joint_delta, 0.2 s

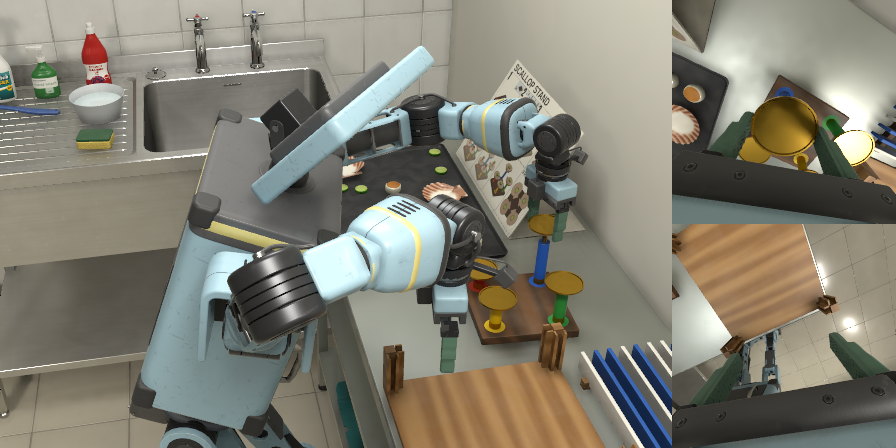R joints 12 134 32 124 136 -80 46, 334 -274 1190, 0 0 -100, 0 -100 0, 110. L joints 114 32 -81 74 90 -100 -112, 587 224 1067, 0 -1 -100, 43 -90 1, 75. Torso joints 458. Base. Camera 205 -1320 2092, -3 83 -55, 100 2 -1

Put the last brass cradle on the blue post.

L496499499498497504498493
